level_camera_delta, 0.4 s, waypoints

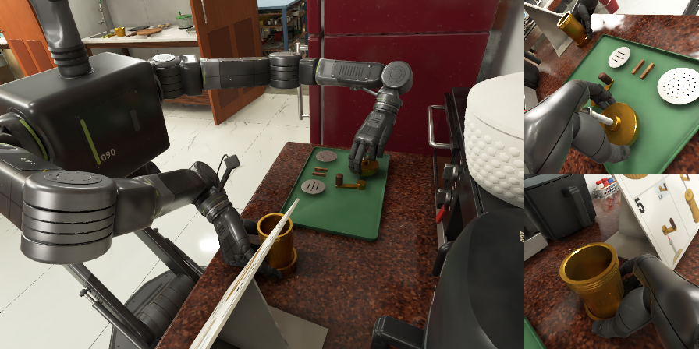R -24 498 430, 75 65 -4, -5 0 -100, 47, tips 16 4 125, 16 87 125, 6 45 62, -10 43 56, -22 42 51. L 223 483 719, -1 100 0, 68 0 74, 67, tips 15 -5 124, 24 -87 125, 5 -87 125, -10 -40 59, -21 -40 54. Base. Camera 513, -6 57 82, 99 10 0

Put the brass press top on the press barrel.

R500500501500500500484t500511500i501490500m500500500r500500500l501499501 L479436476499463499486t501481499i499511500m500508499r499498496l500499498 B500500500
